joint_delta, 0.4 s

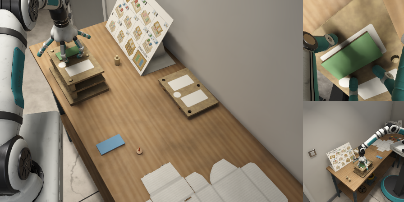R joints -81 57 67 0 56 148, 167 669 133, 0 0 -100, 40 -92 0, 81, tips 0 -54 147, 113 -37 129, 26 37 147, -27 37 147, -113 -37 129. Torso joints 802. Base. Camera 306 -334 984, 15 62 -77, 98 -19 4

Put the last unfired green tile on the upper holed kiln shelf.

R498509484500507497484t500512499i497501503m495493498r505493498l502500502 B500500500
